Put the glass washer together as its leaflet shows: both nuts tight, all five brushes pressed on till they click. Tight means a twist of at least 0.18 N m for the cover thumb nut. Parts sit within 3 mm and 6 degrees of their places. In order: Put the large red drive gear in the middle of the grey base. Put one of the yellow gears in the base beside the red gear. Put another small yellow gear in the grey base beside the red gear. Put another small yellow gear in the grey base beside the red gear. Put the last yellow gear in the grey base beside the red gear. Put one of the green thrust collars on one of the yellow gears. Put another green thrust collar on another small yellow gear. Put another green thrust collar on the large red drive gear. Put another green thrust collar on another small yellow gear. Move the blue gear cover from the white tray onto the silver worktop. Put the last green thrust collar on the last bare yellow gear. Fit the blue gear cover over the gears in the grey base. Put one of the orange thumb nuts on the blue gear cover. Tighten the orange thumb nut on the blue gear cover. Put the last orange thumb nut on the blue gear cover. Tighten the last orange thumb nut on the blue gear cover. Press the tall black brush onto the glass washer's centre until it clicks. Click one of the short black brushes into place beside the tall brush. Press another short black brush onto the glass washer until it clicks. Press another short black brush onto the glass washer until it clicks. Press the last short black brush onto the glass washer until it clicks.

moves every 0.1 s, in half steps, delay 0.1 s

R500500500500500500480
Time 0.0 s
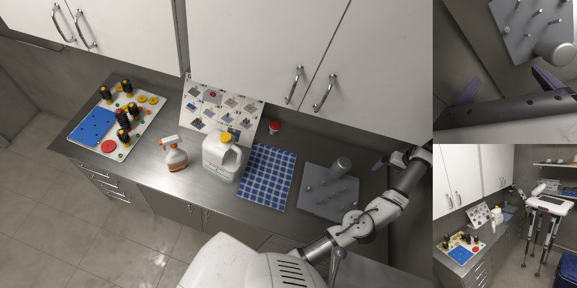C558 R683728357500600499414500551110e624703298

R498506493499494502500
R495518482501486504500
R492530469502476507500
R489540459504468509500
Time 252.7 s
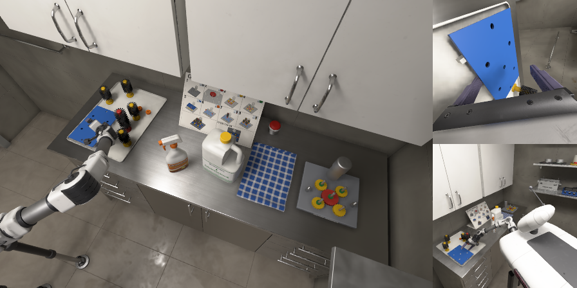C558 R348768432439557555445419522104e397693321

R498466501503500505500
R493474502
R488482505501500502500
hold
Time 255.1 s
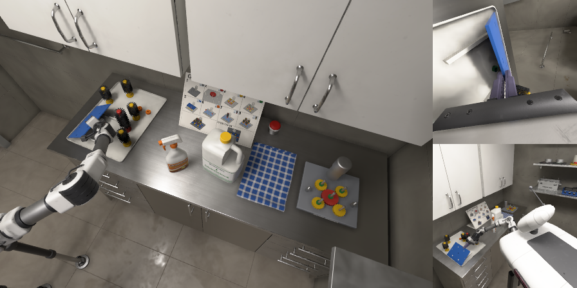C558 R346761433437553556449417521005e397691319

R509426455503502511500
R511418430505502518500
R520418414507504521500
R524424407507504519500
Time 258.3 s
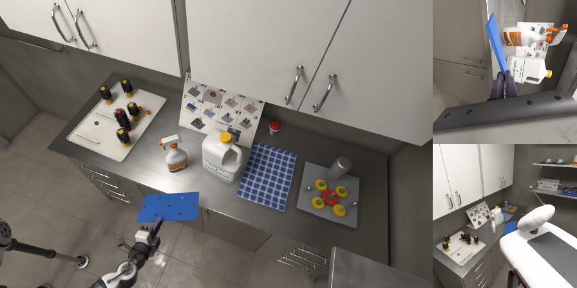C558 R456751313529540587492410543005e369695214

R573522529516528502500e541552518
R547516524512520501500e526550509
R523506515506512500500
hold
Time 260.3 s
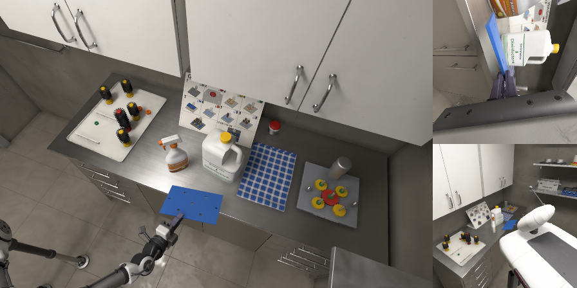C558 R473756318547530583502406534005e382690227

hold
R510514509509504498500
R519532520517506499500e514598473
R531552531526510497500
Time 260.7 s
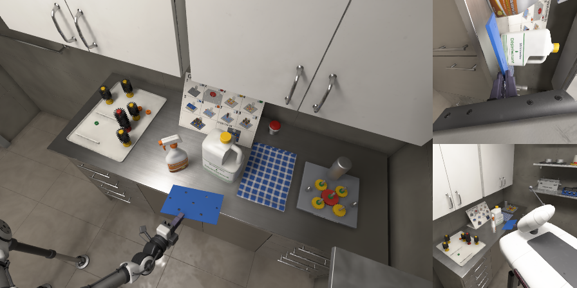C558 R474758320549528583502405531005e383691228

R537562537530512496500
R541568540532514497500
R539566540532514497500
R527556528524510496500
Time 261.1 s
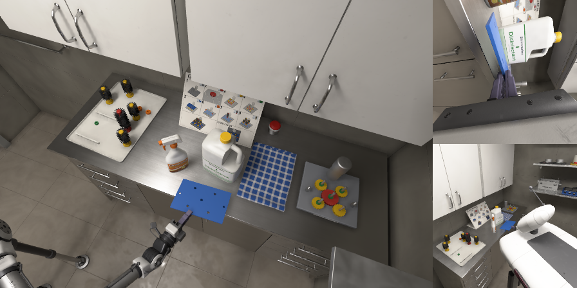C558 R482770327556510582502401511005e387722225

R514544516515506498500
R505522505
hold
hold
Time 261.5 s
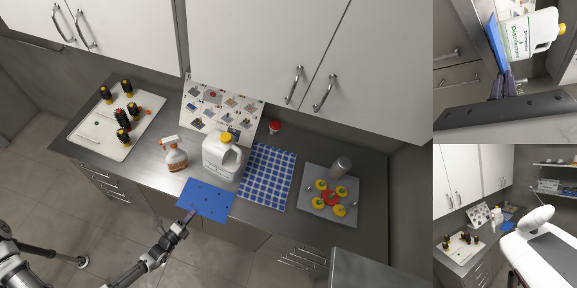C558 R485778331559503581501400502005e388739229

hold
hold
R500500500
hold
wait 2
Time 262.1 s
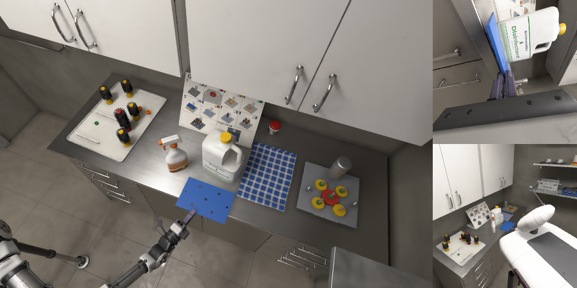C558 R485778331559503581501400503005e388739229

R500504500502500499500
R500512500503500497500
R498516499503500497500
R499514498501500498512
R499508498
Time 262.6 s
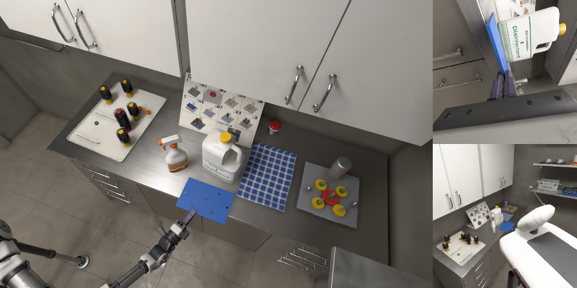C558 R485780331559501581500400501005e388741230

R500504500
hold
hold
R500502500
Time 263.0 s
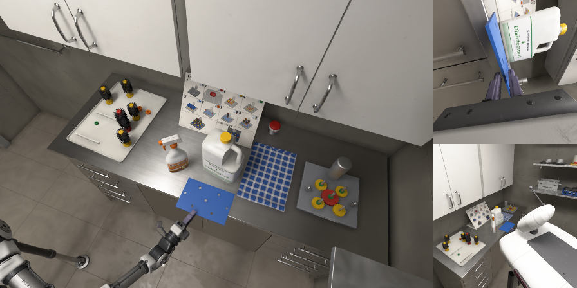C558 R484781330559501581500400501017e388742230

R500504500
hold
R499502498
R493500490
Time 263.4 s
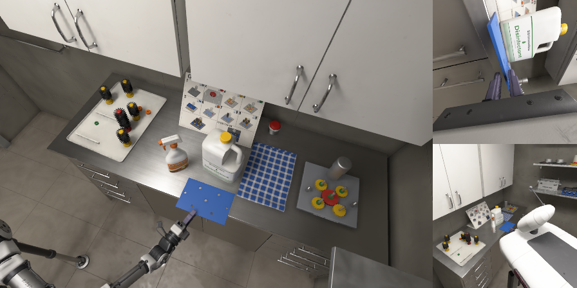C558 R484782331559501581500400501017e388742230

R486500482
R485498479
R487498480
R491500489
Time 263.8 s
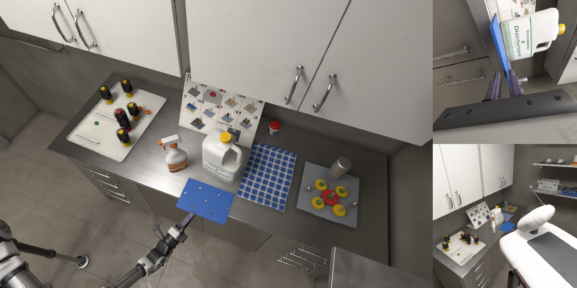C558 R482782327559501581500400501017e386742228

hold
hold
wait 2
R501472498e502480494
R501442498e499464487
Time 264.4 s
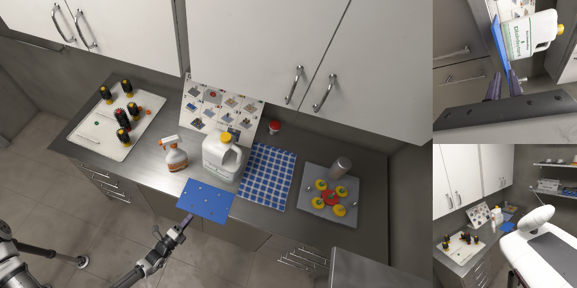C558 R481782326559501581500400501017e384741226

R501414498e493452479
R500406500e495450482
R502402501e493444481
R499400502e496444486
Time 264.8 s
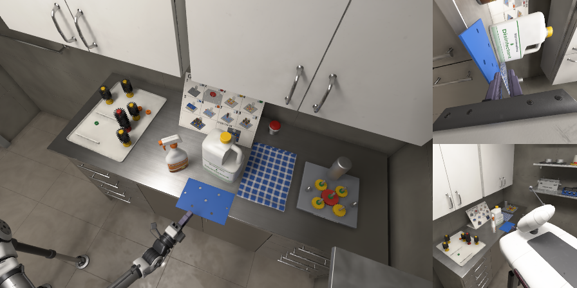C558 R481770326559501581500400501017e384733223

R493400509e490448485
R483404516497500503516e488454484
R464420533492502508500e482500483
R443444555486500513500e477582487
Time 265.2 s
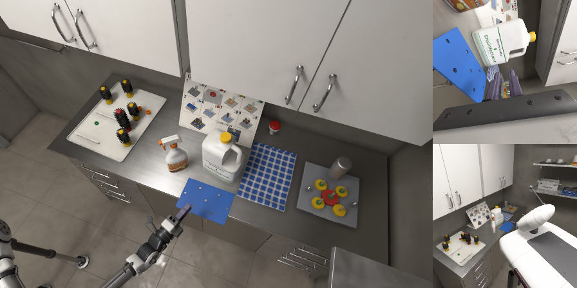C558 R480747327559502581501400502017e382722220

R424468570481500515500e483638510
R417496572479502517500e498628531
R416506576479504517500e515578542
R413512580478502519500e530530542
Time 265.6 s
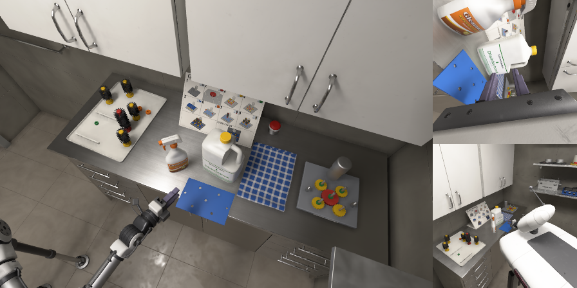C558 R468740338558516580509401513032e379743221

R411512581478502519500e541500545
R411514581478502519500e550482551
R411514581478502519500e557470562
R411512581476502518500e562458567
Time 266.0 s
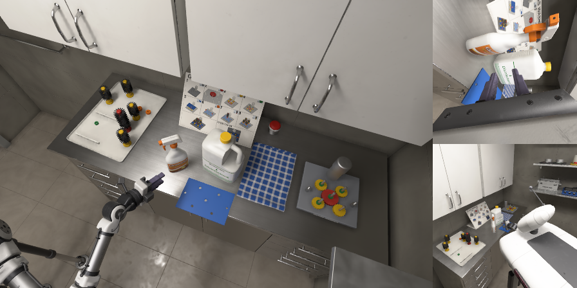C558 R450742354556535575521406527033e386745230

R408512582476500518500e564452582
R408512582478500521500e562450590
R409514580478502521500e558452605
R409512580478502519500e551448614
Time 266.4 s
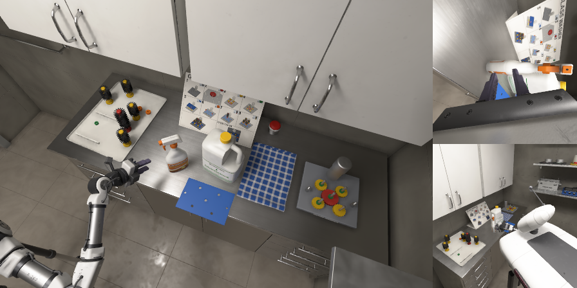C558 R429745372550555566535417543033e399737246

R407512580476500518500e543448620
R407512580476500518500e533452628
R407510580478502519500e522460635
R407510580478502519500e511466638
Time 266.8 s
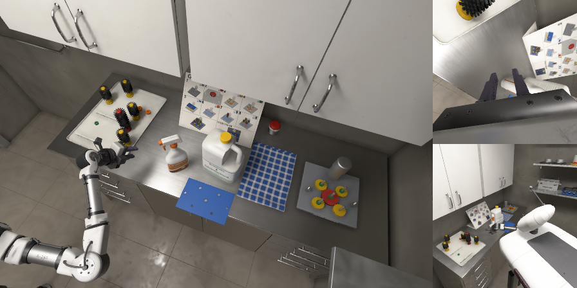C558 R411747388543571555545430555033e408727270

R407512580478502521500e501468637
R407508580478500521500e488470638
R408510578478500519500
R406510577476500518500
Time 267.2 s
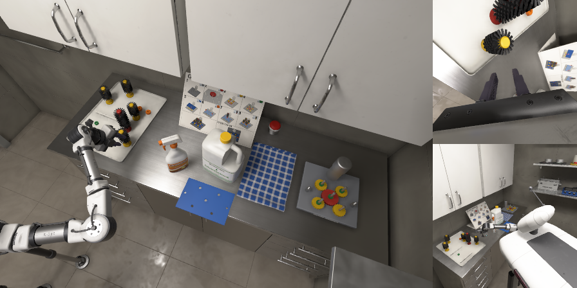C558 R392749404533584542555446564033e408720298

R408512578476502518500e459478626
R408508578478502519500e448466620
R408508576478502519500e442474612
R406510576478500519500e431492612
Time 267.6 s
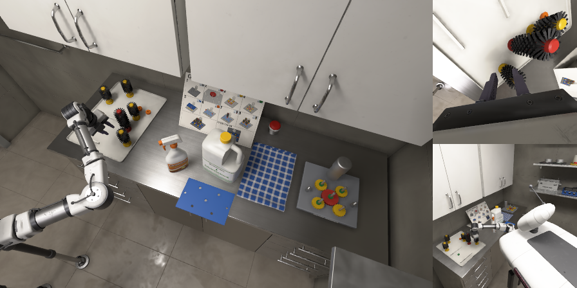C558 R373751420522594527561465571033e400715324

R406506577478500519500e419490612
R406514576478500519500
R411522575481502517500
R417542568481502515500
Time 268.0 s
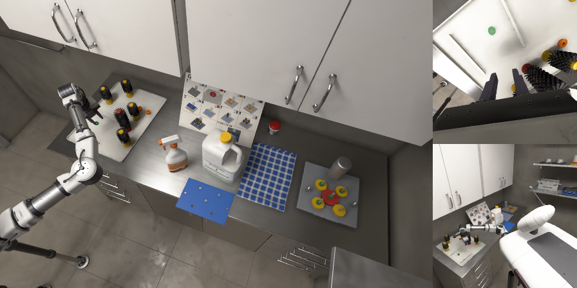C558 R354753435510599511565485575033e383714347

R435572553484500512500e423526559
R459592534492500508500
R483588516497500503500
R495570505499500502500
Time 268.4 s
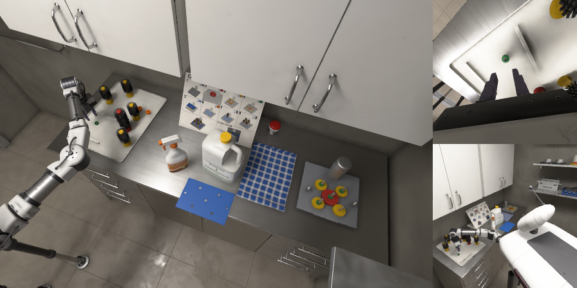C558 R340765446501600500566499575033e367718361

R501536502
R502514501
hold
hold
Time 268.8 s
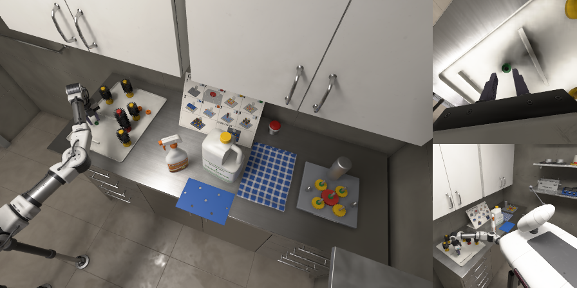C558 R339774447500600500566500575033e366724361

hold
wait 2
R500512506
R501524513
R499532510
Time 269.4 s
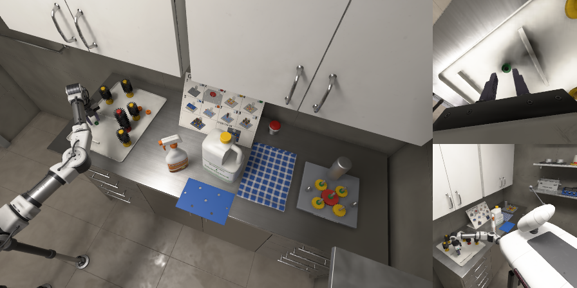C558 R339775447500600500566500575033e366724361

R501528504
R500518500
hold
hold
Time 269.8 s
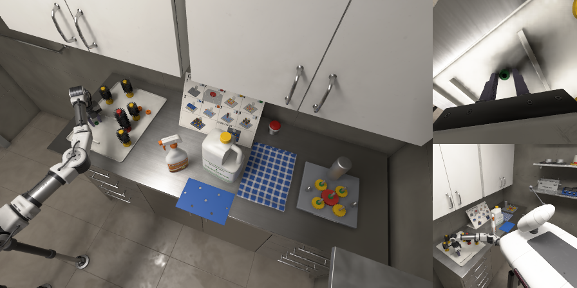C558 R340780449500600500566500575033e365727362

R500500500500500500478
R500500500
hold
hold
hold
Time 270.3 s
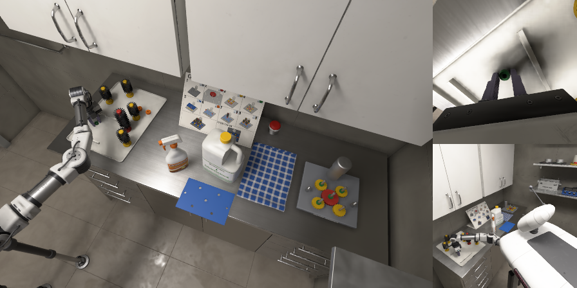C558 R340781449500600500566500575022e365727362

hold
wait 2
R506488493
R516478482502500499500
R535474458e558488462
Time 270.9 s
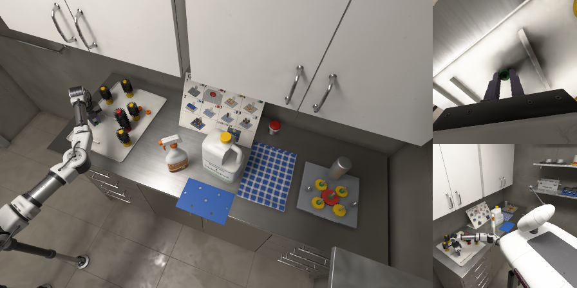C558 R340779448500600500566500575021e365727362

R551480435502498499500
R566482421502498501500
R570482414502498501500e585504418
R571482410502498501500e581502412
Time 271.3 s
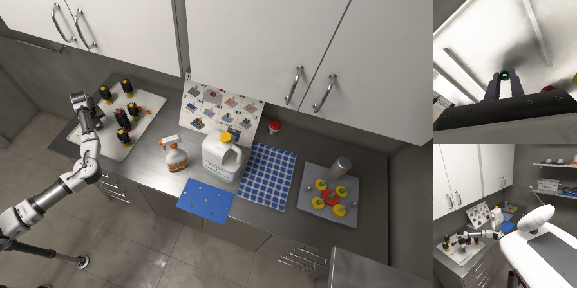C558 R351775435501600503565497576021e379726351

R571482408502498499500e573502408
R571484408502498499500e566504406
R573480410502498499500e558500404
R571482410502498501500e553498399
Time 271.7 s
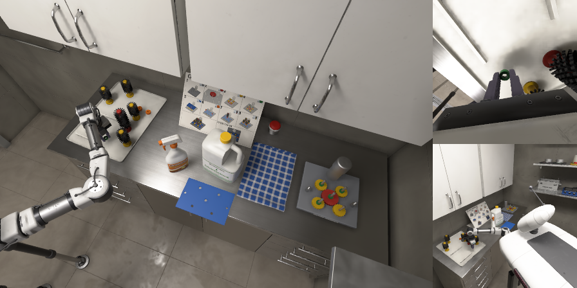C558 R365772417502600505564495577021e395727332

R573482410502498501500e546500396
R573482408502498499500e538504394
R573480410504498499500e532498393
R571484410
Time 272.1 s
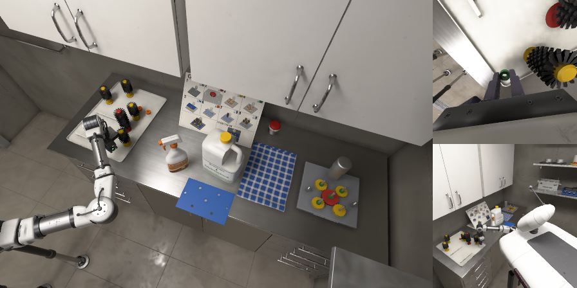C558 R380768399502600508563493577021e404727312

R571482410502498499500
R571482410502498499500
R571482410502498499500e505500393
R571482410502498499500e499496400
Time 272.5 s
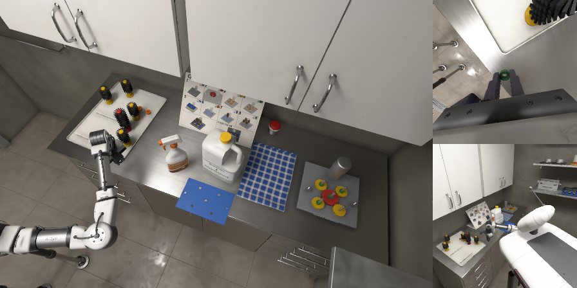C558 R392765383503599510562490578021e409728290

R571482410502498499500e493500398
R571484410502498501500e488508403
R571482410502498501500e484504410
R570484412502498499500e480504415
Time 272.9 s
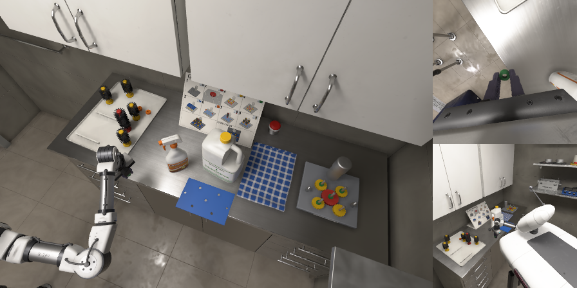C558 R409761362503599513561488579021e407728270

R567484415502498499500e478498421
R555488430502498499500e480482432
R539490451e485466450
R520494474e491476473
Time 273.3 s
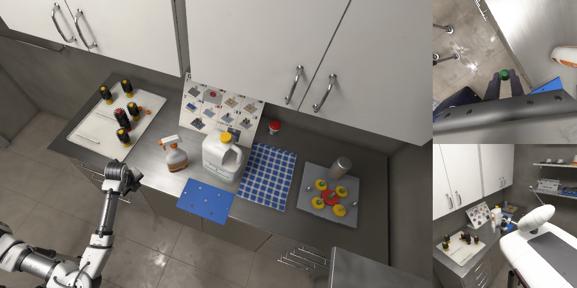C558 R421758347503599515559486579021e403727254

Re498490493
hold
hold
hold
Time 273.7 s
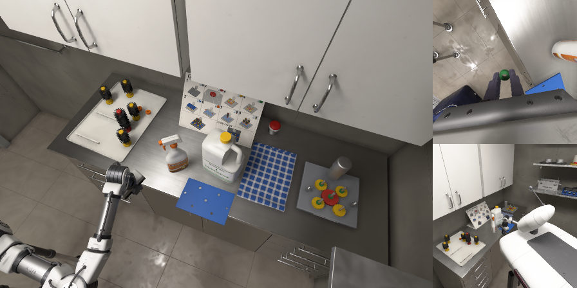C558 R423758345503599515559486579021e402724250

hold
hold
B503498500
B507495499
B512490498
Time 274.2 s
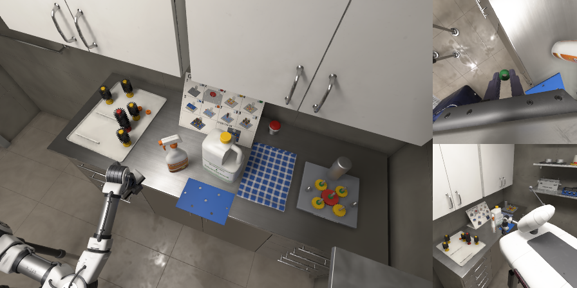C558 R423757345504599515559486579021e403724251

B518486498
B523482497
B528478497
B532474496
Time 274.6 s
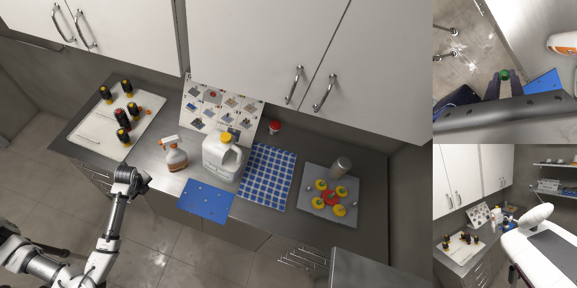C558 R432757344504599515560486579021e411724250

B537471496
B541468495
B544465494
B548462494
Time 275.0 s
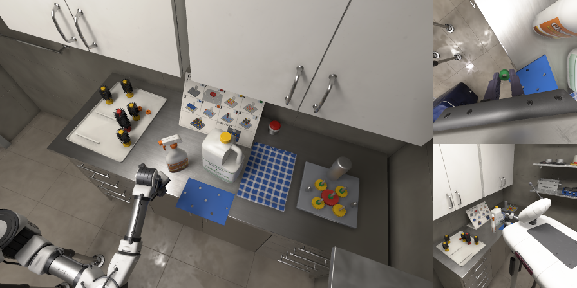C558 R451757343504599515561486578021e429724250

B551459494
B554457494
B555455493
B557454493
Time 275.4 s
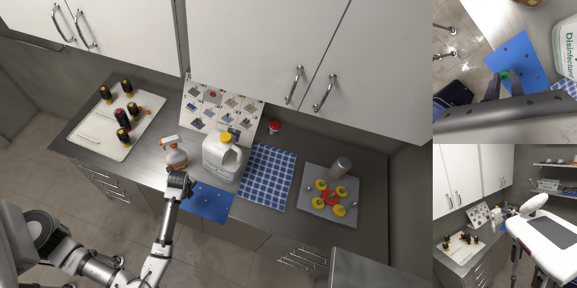C558 R479758341504599514562486577021e455724248

B559453493
B560452493
B560452492
B560452492
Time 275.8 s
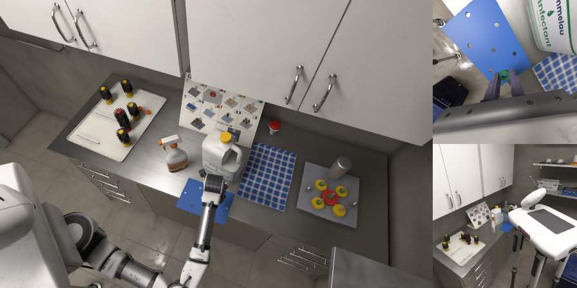C558 R511758338504599514564486576021e486724246

B560452492
B559453493
B557454493
B555456494
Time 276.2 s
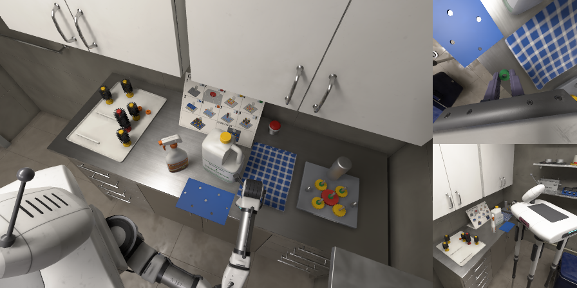C558 R544758335504599514565486575021e517724242

B553458494
B551460494
B547462494
B543465494
